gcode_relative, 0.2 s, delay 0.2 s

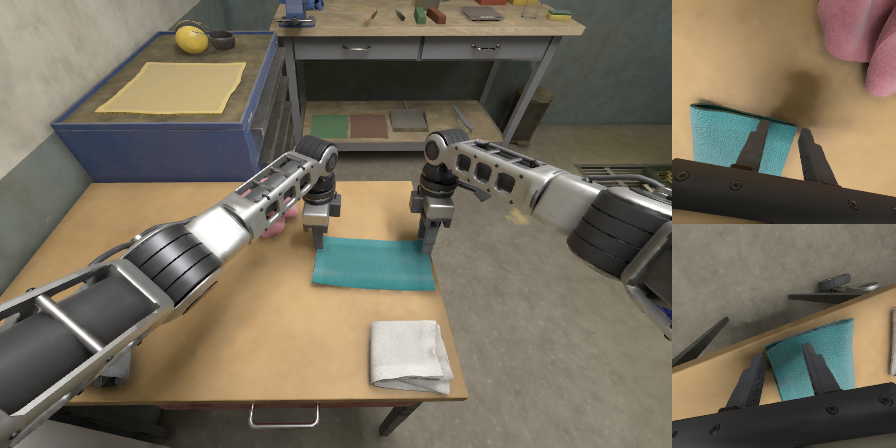R 519 -194 836, -24 1 -97, -97 7 24, 44. L 537 36 830, -3 1 -100, 100 -7 -3, 36. Base. Head 0 49. Camera 118 0 1347, 66 0 -75, 0 -100 0

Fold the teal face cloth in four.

T1 G91 G1 X1.2 Y5.0 Z22.5 A0.0 B-2.1 C-3.5 S47.8
T2 G91 G1 X1.1 Y2.4 Z21.7 A-0.3 B-2.1 C0.0 S40.0
